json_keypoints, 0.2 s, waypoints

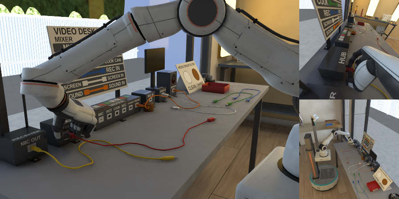R 724 273 30, 41 -2 -91, 0 -100 2, 0, tips 18 52 152, 30 81 156, 9 64 89, -14 61 79, -31 60 72. Base. Camera -25 703 372, 65 -72 -25, -74 -67 0
{"arm": {"points": [674.9, 275.4, 138.9, 724.3, 283.4, 29.4, 724.3, 263.4, 29.7], "thumb": [17.9, 51.6, 152.3], "index": [29.6, 81.4, 156.3], "middle": [9.1, 64.3, 88.8], "ring": [-14.3, 61.1, 79.0], "little": [-31.4, 59.7, 71.6]}, "base": [0.0, 0.0, 0.000]}

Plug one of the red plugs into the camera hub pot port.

{"arm": {"points": [674.8, 276.2, 134.6, 730.2, 285.6, 28.1, 730.3, 265.6, 28.2], "thumb": [22.0, 68.0, 144.9], "index": [29.1, 63.4, 146.4], "middle": [9.1, 64.3, 88.9], "ring": [-14.2, 61.8, 78.8], "little": [-31.0, 59.8, 72.1]}, "base": [-0.1, -0.1, 0.000]}
